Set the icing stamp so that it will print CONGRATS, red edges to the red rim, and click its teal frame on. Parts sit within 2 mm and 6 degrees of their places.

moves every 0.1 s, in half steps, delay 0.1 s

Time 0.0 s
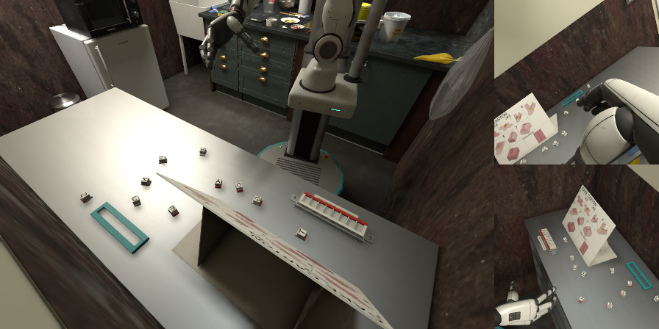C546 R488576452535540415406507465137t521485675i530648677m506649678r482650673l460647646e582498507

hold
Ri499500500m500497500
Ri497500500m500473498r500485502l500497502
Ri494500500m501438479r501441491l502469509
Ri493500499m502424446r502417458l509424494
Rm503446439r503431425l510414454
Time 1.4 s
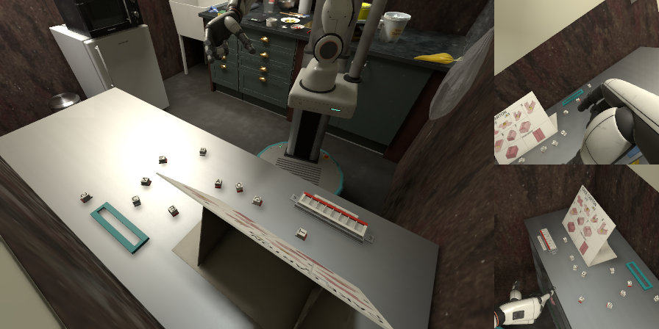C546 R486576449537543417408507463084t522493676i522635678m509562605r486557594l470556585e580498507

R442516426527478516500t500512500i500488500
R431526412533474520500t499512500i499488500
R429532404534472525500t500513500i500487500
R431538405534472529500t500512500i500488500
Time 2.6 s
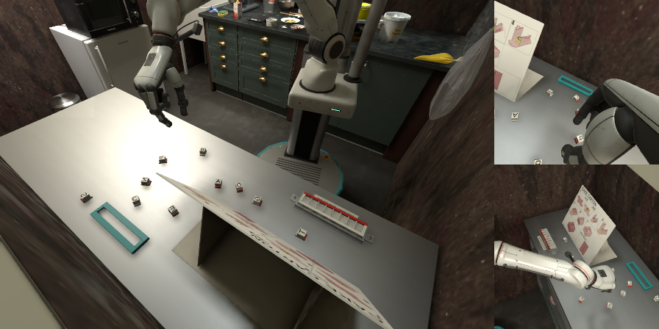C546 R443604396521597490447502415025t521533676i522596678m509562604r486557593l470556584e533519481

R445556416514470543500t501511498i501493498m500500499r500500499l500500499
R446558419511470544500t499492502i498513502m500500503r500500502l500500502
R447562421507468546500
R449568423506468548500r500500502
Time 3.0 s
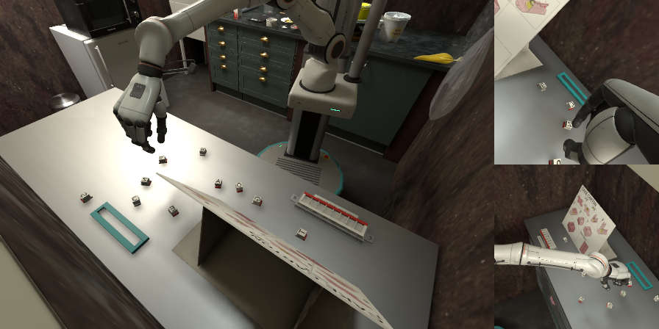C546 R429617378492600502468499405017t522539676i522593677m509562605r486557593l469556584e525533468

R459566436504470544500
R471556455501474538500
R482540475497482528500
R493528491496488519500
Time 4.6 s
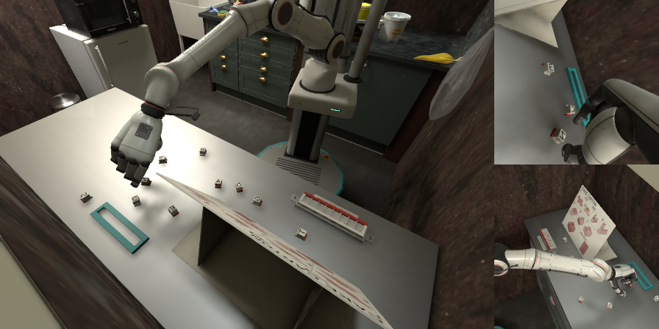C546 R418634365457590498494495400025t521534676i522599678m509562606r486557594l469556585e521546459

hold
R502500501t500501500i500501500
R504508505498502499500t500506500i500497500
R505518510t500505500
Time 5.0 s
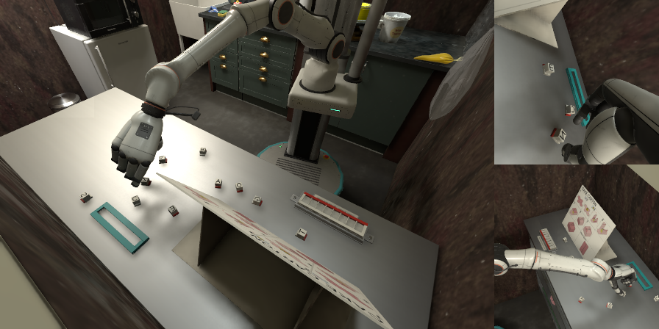C546 R419634365457590498494495400025t521534677i522599678m509562606r486557594l469556585e521545459

R505522510t500505500
R503520507t500504500i499497500
R503514502i499497500
R503508502t500504500i500496500
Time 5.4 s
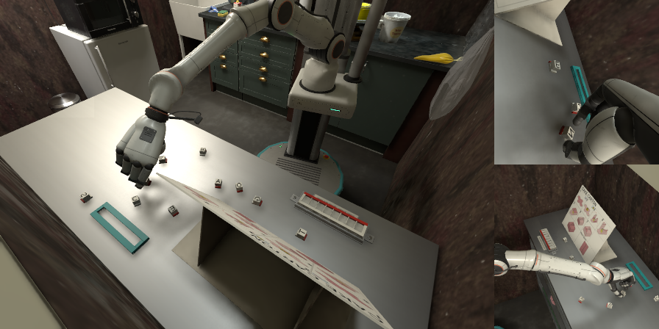C546 R419639366458591498493495400016t521541677i521595678m509562606r486557594l469556585e521546459

Rt500504500i500496500
Ri500496500
Rt500504500i500496500
Rt500504500i500495500
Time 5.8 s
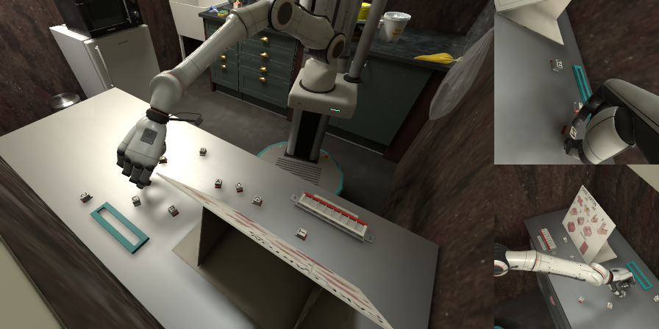C546 R419640366458591498493495400010t522545677i522591678m509561606r486557594l469556585e521546459

Ri500495500
Rt499504500i500495500
R502496501t500504500i501495500
R502486501t500503499i500497499m500500499r500500499l501500499
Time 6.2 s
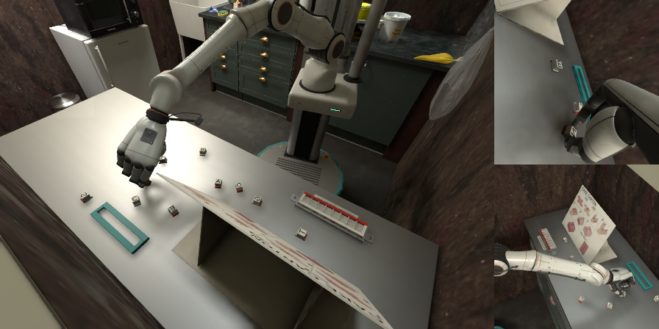C546 R419640366458591498493495400004t521549677i522586678m509562606r486557594l469556585e521546459

R503474502t501508497i501492497m500500496r500501496l501500497
R509452501500496500500t502513495i502486495m500499495r500500496l501501496
R524436498500490500500t501514496m500500495r500500496l501501496
R556430492500480500500t501514496i502487496m500500495r500500496l501501496
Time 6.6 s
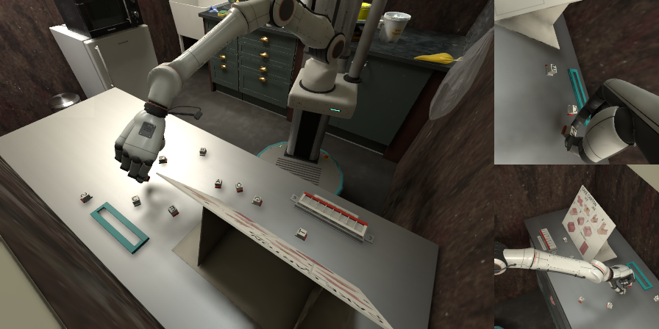C546 R420633366458591497495495400002t522550676i522585678m509561602r486557590l470556581e522543460

R591432485501474498500m500500495r500500496
R611446482501474498500t502514496m500500496r500501496l500501497
R619460480501474498500m500500496r499501496l500501497
R622474480501476498500m500500496r499501496l500501497
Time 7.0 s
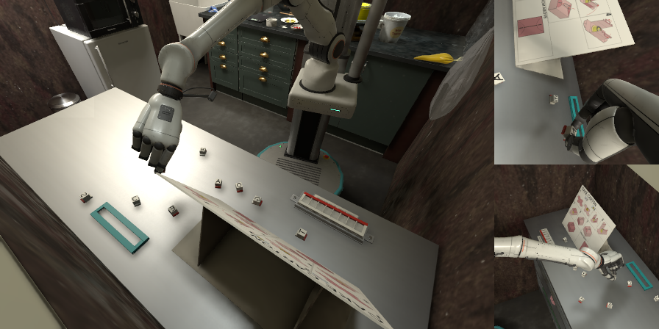C546 R440620362458590489514494401002t522550676i522585678m509562596r486558585l470557577e531530463

R623480478501476498500m500500496r499501496l500501497
R623484478501476498500m500500496r500501497l500501497
R623488478502476497500
R624490479502476497500m500501497r500502498
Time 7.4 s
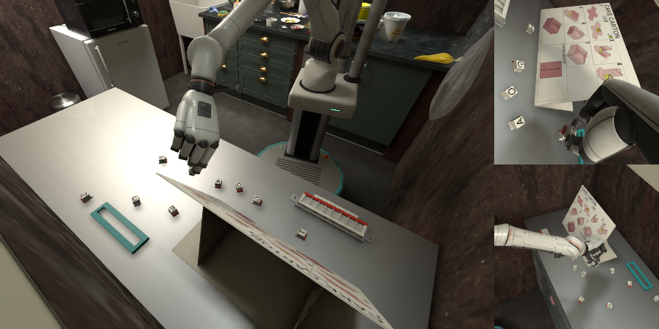C546 R466616357460590482531495405002t522550676i522585678m509562591r486559581l469559573e543520466

R624492479499476497500
R624496479499476497500
R624498479502476497500
R626500477502476497500
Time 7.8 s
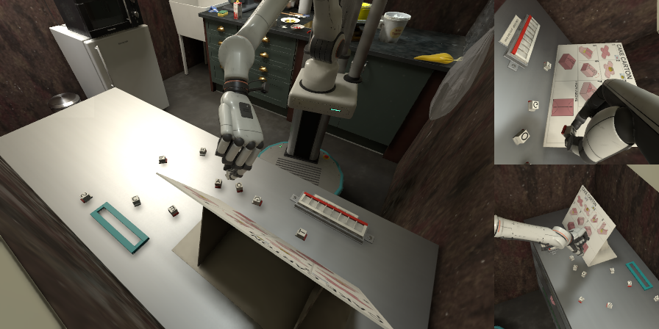C546 R493614352464590476547495412003t522550676i522585678m509563589r486560580l469559573e553513468

R626500477501476498500
R624504479501476498500
R624506479499476497500
R622510480499474497500
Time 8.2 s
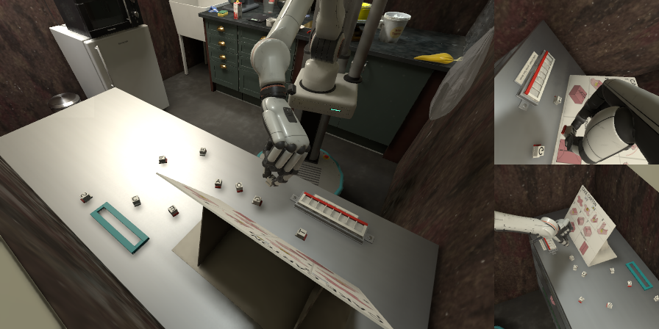C546 R521615347469590471562496422003t522550676i522585678m509563589r486560580l469559573e561510468

R620510479501474498500
R612516481501474498500
R598522484499474497500
R569526490499478497500
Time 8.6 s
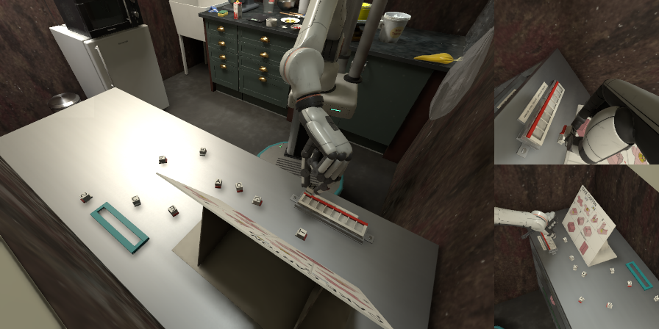C546 R546618342475590466576496435003t522550676i522585678m509563589r486560580l469559573e567510466

R543528495499482497500
R519528500499488497500
R504524500
R499516502
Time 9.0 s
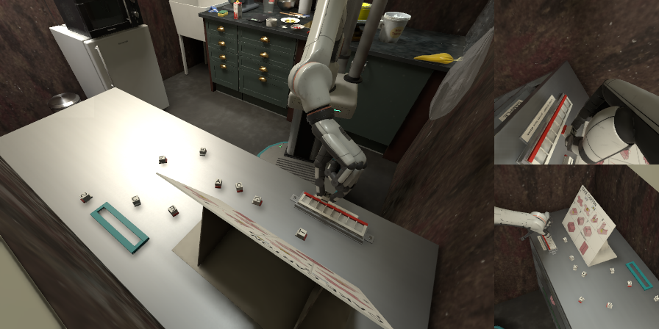C546 R554624341479590463583496444003t522550676i522585678m509563589r486560580l469559573e568512462

R499510502
R499504502
R499502502
hold
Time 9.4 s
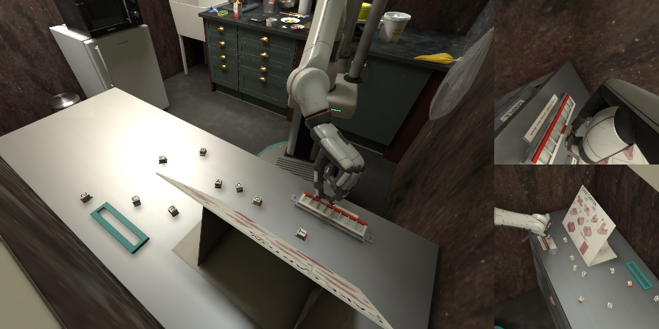C546 R554627341480591463583495444003t522550676i522585678m509563589r486560580l469559573e567513460

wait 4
R498498503
hold
hold
hold
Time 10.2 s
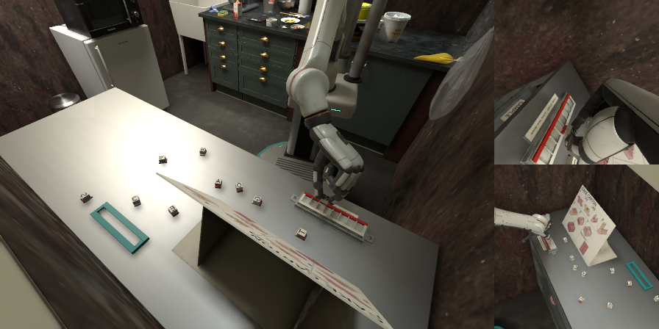C546 R554627341480591463583495444003t522550676i522585678m509563589r486560580l469559573e567513460

R497506505498502499500
R494514506
R496520507498502499500
R498520503
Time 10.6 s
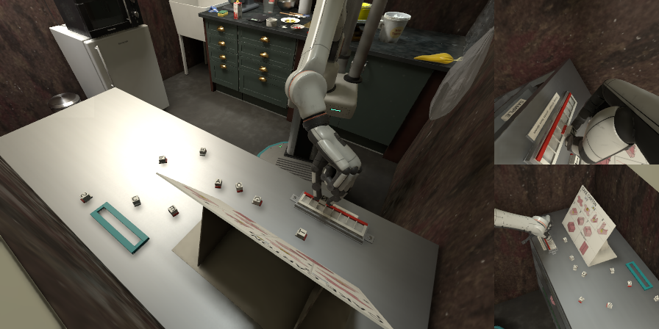C546 R553629341480590462582494443003t522550676i522585678m509563589r486560580l469559573e566513460

R501518503
R499514502
R501512503
R499510502
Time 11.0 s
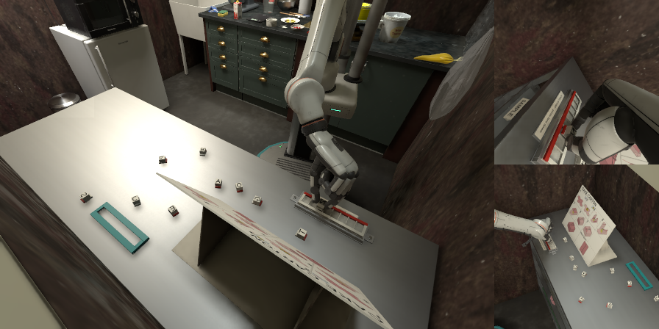C546 R553633341480590462582494443003t522550676i522585678m509563589r486560580l469559573e566515458

R501508503
R501504503
R501502503
hold
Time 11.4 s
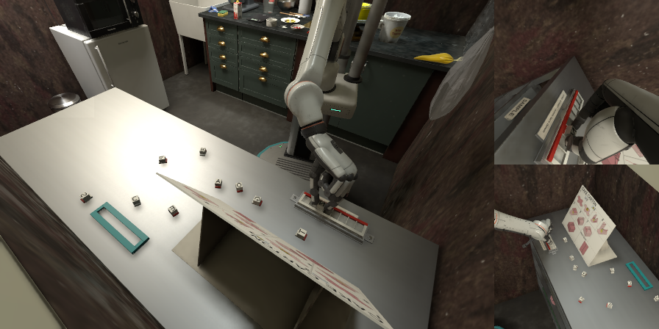C546 R553635341480590462582494443003t522550676i522585678m509563589r486560580l469559573e565515458

R499498502
hold
Rt502510497i502490497m500501500
Rt501504499i501497499m500501500
R499498502501500498500t500499500i500501500m500499500
Rt500499500m500499500
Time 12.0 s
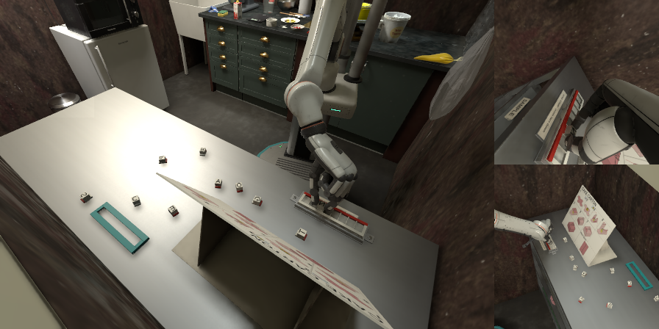C546 R553635341480590462582494443004t522550676i523586678m509564589r486560580l469559573e565515457

Rt500498500i499501500
R501496503t500498500i499502500
R501494503t500493500i499506500m500500503r500499502l500499502
R499486502t500488500i500511500m500496505r500496504l501498505
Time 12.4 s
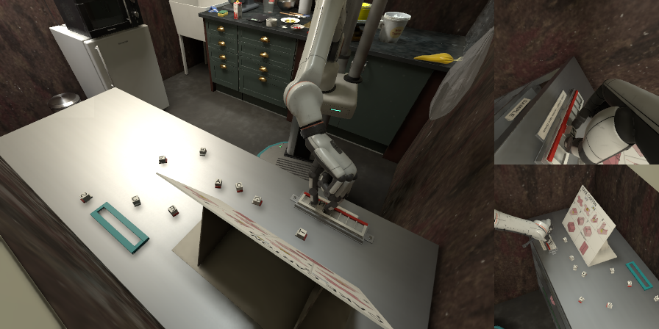C546 R553635342481591463582494443007t522547676i522588678m510563589r486560580l469559573e565516457

R499476502t500489500i500509500m499499509r500498508l500498504
R490460505499502502500t500493500m499500506r500499506l501498508
R471448513498504503500m500500505r500500504
R438450526495508504500m500500503r500500503l501499506
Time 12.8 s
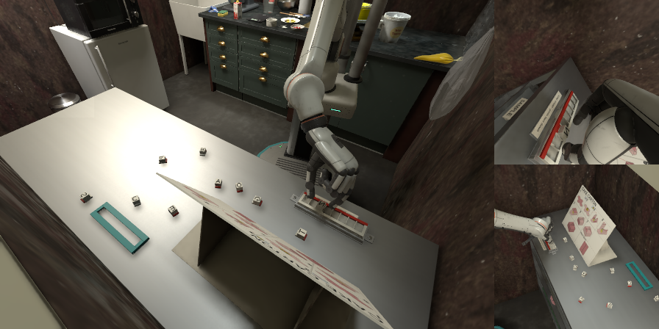C546 R552629342479590462581494442023t522535676i522599678m509561597r486557588l469556580e566514460

R409464534495508504500t500499500m500500503r500500503
R391476537495508504500m500500503r500500503
R388482535495508504500m500500503r500500503
R387486533497510505500m500500503r500500503
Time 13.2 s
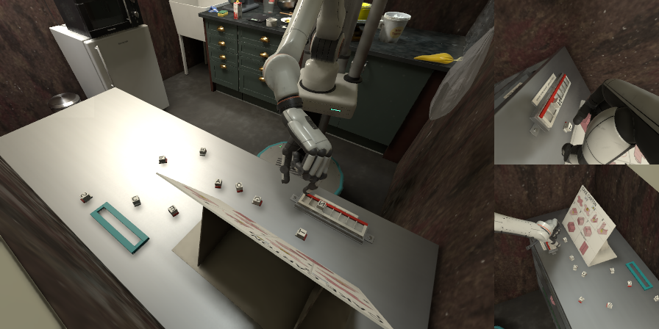C546 R531621349474588460578494437024t521535676i522599678m509560601r486557591l470555584e563511467

R386490530497510505500m500501503
R386492527496508507500
R385494524496508507500m500501502
R384494522496510507500
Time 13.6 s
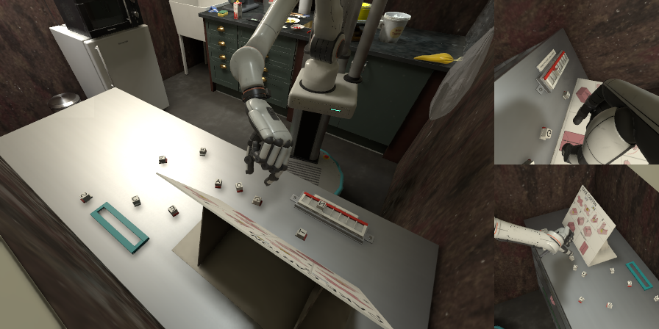C546 R506619354469586459574494433024t521534676i522599678m509561604r486557594l470555584e555512469

R384498519496510507500
R385498513496508507500
R386500511496508507500
R386502507494510506500
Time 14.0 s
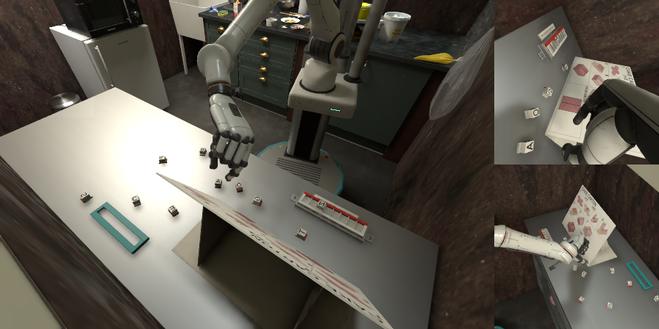C546 R480619357463583458570495429025t521534676i522599678m509561605r486557594l470555584e545517468

R384502503493510508500
R386504499495510509500
R386506495495510509500
R389510487495512509500
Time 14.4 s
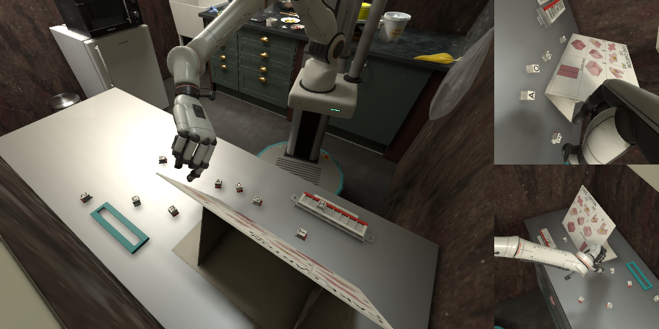C546 R454620357457580458565495424025t521534676i522599678m509561605r486557594l470555584e533527466

R391516484494512510500
R395522477493512512500
R400528473493512512500
R422536470494510510500
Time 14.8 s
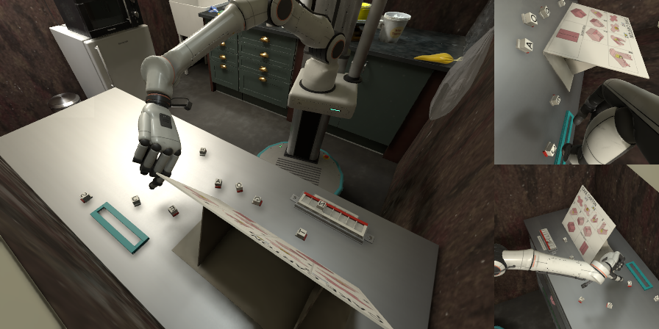C546 R429624353449576460559496419025t521534676i522599678m509561605r486557594l470555584e521543462

R449538476494508510500
R474530485495506509500
R493518491496504507500
R501508494
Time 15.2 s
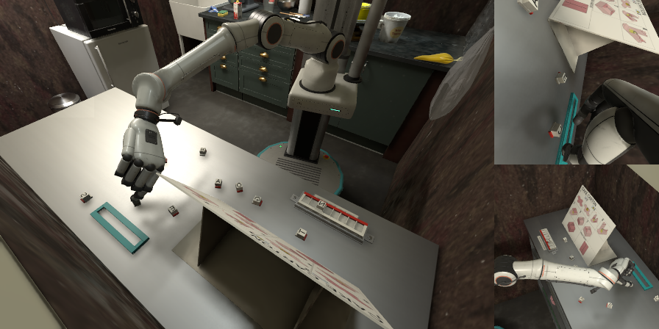C546 R418632349444573461555496416025t521534676i522599678m509561605r486557594l470555584e515559458

R504502498
hold
hold
hold
hold
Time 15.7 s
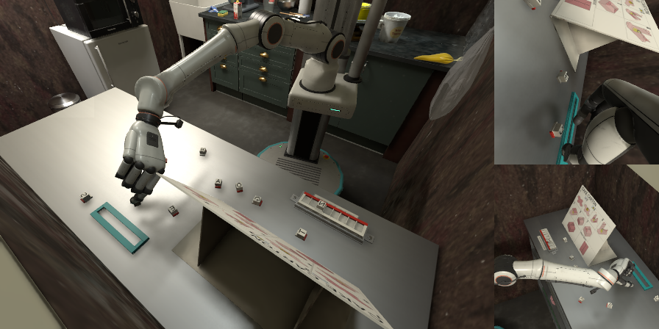C546 R418633349443572460554497416025t521534676i522599678m509561605r486557594l470555584e515559458

hold
R504496500
hold
R504496500
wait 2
